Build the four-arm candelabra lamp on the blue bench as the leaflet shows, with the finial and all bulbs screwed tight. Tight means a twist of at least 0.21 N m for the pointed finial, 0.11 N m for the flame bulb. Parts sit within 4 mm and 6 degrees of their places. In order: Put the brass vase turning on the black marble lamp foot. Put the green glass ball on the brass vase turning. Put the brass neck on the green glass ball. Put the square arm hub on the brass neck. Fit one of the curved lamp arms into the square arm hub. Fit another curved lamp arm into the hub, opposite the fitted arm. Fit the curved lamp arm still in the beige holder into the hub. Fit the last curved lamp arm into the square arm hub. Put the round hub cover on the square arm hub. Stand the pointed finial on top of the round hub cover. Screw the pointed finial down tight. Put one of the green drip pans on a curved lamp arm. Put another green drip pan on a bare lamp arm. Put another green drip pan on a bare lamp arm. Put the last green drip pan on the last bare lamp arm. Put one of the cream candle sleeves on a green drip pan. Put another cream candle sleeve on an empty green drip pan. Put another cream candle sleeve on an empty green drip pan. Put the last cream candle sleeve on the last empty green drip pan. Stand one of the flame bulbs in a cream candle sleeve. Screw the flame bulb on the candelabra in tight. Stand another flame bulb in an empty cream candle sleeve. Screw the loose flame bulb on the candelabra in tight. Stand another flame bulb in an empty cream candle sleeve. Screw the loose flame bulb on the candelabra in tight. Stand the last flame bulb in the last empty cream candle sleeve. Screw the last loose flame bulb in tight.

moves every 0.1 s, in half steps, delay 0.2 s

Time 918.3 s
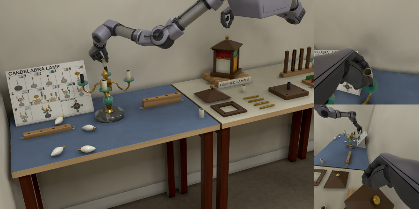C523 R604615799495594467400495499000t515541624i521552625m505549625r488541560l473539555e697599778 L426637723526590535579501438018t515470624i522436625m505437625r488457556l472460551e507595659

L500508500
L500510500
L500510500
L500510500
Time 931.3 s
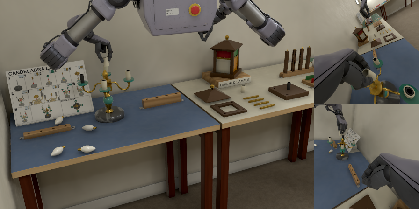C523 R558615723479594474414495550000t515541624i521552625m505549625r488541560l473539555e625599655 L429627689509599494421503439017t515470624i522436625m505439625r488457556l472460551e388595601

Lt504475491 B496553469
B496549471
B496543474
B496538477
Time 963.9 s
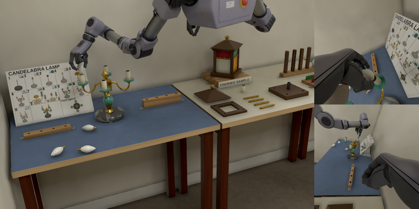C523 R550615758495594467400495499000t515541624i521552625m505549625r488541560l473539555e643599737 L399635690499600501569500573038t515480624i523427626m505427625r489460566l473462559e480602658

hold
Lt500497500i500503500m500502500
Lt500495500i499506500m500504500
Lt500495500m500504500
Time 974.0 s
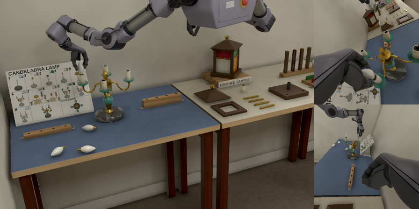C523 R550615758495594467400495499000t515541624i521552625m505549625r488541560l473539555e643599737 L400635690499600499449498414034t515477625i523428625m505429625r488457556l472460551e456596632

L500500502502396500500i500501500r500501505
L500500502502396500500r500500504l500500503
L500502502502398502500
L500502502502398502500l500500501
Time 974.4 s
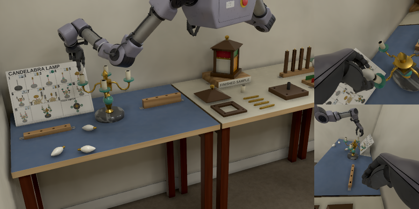C523 R550615758495594467400495499000t515541624i521552625m505549625r488541560l473539555e643599737 L400635690500600499520499402039t515480625i523426625m505426625r489460564l473462558e467609621

L500502502500396502500
L498500502498396502500
L498500502498396500500
L498500500498396500500
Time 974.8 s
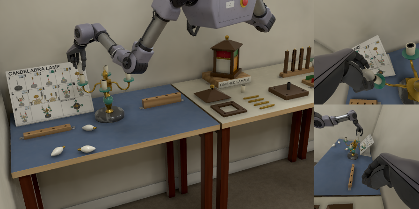C523 R550615758495594467400495499000t515541624i521552625m505549625r488541560l473539555e643599737 L400636690500600501581500441039t515480625i523426625m505426625r489460566l473462559e480615631

L500502500498398502500
L500500502496396502500
L500500504496396500500
L498500502498398500500
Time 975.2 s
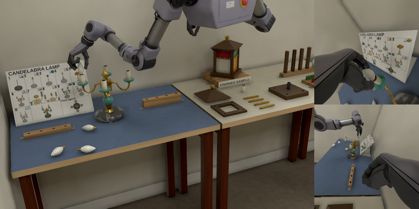C523 R550615758495594467400495499000t515541624i521552625m505549625r488541560l473539555e643599737 L400636690500600501599500512039t515480625i523426625m505426625r489460566l473462559e485612647

L498500500498406500500
L500498500496442500500
hold
hold
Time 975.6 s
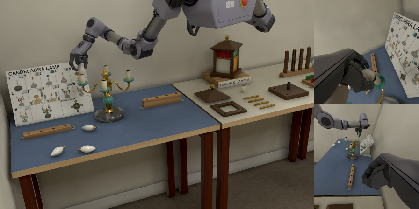C523 R550615758495594467400495499000t515541624i521552625m505549625r488541560l473539555e643599737 L399636690499600501569500572039t515480625i523426625m505426625r489460566l473462559e480602658

hold
Lt500497500i500501500m500502500
Lt500495500i500504500m500505500
Lt500495500m500505500
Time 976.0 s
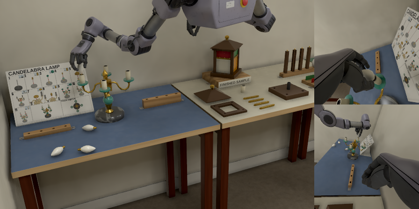C523 R550615758495594467400495499000t515541624i521552625m505549625r488541560l473539555e643599737 L399635690499600499567501574037t515479625i523427625m505427625r489460566l473462559e479601659

L500500500502502500500t500495500i500504500m500505500
L500500500502504500500t500501500i500504500m500504500
L500500500500508500500t500499500i500499500m500501500
L500500500498514500500t501493499i500501500m500502499
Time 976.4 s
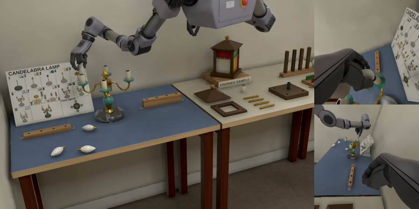C523 R550615758495594467400495499000t515541624i521552625m505549625r488541560l473539555e643599737 L400635690499600500568500574029t515476625i522432625m505432626r489460566l473462559e480602658

L500502500500528500500t501487497i500503499m500504498r500500497l500500497
L500502500500562498500t500492498i500502500m500502499
L500502498500594500500t500492498i500503500m500505499r500500497
L502500498500610500500t500491498r500500497l500500498
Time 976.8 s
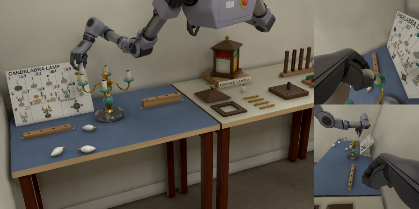C523 R550615758495594467400495499000t515541624i521552625m505549625r488541560l473539555e643599737 L400636691500600500583500556026t515474624i522432625m505433625r489460563l473462557e482606655

L502500498500614500500t500489497i500504499m500506498l500500498
L500500498500614500500t500487497i500505499r500500497l500500498
L500500498500616500500t500486496i500505498m500507497r500499497l500499498
L500500498502616500500t500484496i500506499m500508498l500499498
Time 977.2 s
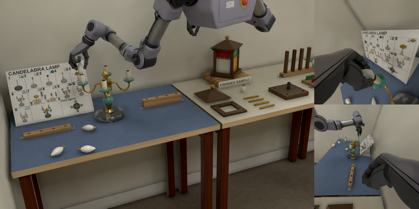C523 R550615758495594467400495499000t515541624i521552625m505549625r488541560l473539555e643599737 L400636691500600499598500480025t516474624i522433625m505433625r489460560l473462555e484615639

L500500498502614500500r500499498l500499498
L500500498502614500500r500499498l500499498
L500500498502616498500i500506498
L500500498500612498500
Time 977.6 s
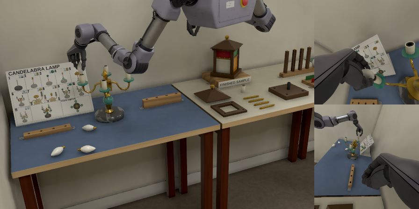C523 R550615758495594467400495500000t515541624i521552625m505549625r488541560l473539555e643599737 L400636690499600499550500414025t516473624i522433625m505434625r488459557l473461552e472612623

L498500496500614498500t500485496i500505498m500507497r500499499l500499499
L498500498500616498500
L496500498500610496500
L498500500500590498500
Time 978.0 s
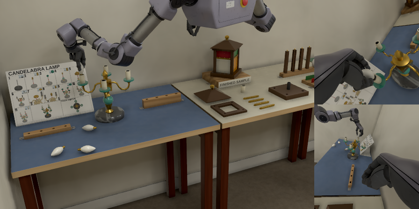C523 R550615758495594467400495500000t515541624i521552625m505549625r488541560l473539555e643599737 L400636690498600499472499404025t516473624i522433625m505433625r488458556l472460551e459600627

L500498500500568498500
L500500500500558498500
L498500500500552498500
L500498500498538500500
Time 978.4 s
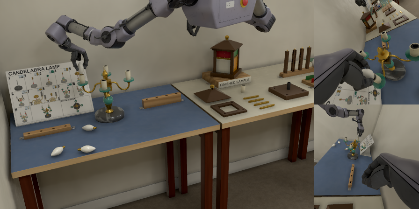C523 R550615758495594467400495499000t515541624i521552625m505549625r488541560l473539555e643599737 L400636690500600500426500433025t516472624i522433625m505433625r488457556l472460551e452584643

L502498500t498486496i500507498m500509497
hold
hold
L500498500500500500500
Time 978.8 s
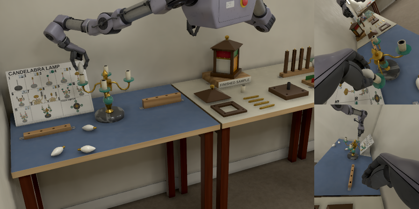C523 R550615758495594467400495499000t515541624i521552625m505549625r488541560l473539555e643599737 L400636690499600500416499446025t514472624i522433624m505433625r488457556l472460551e450575649

hold
Lt500491498i500504499m500505498
L500500502t500498500i500501500m500501500
L500500502500496500500t500501500i500499500m500499500
